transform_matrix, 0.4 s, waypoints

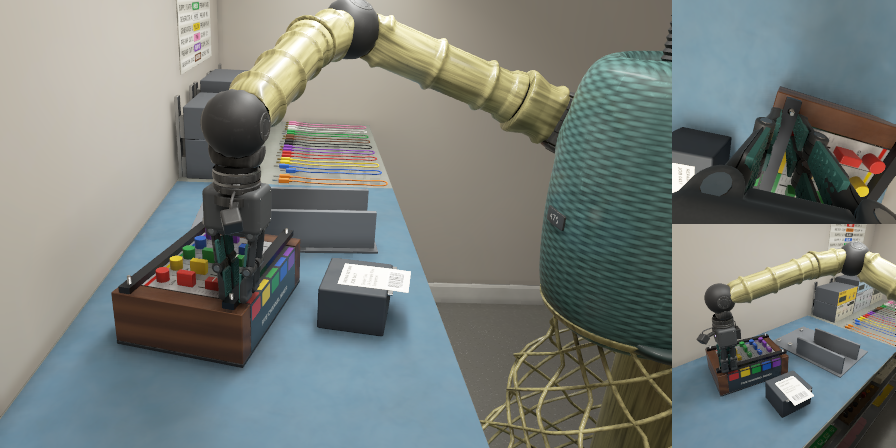R 755 170 118, 0 0 -100, 94 -33 0, 17. Base. Camera 708 902 511, -11 -92 -38, -99 10 4
matrix: 0.332 0.943 0.001 0.755 0.943 -0.332 0.001 0.170 0.001 0.000 -1.000 0.118; gripper: 0.017
base: 0.000 0.000 0.000

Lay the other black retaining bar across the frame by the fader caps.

matrix: 0.332 0.943 0.000 0.755 0.943 -0.332 0.001 0.170 0.000 -0.001 -1.000 0.113; gripper: 0.000
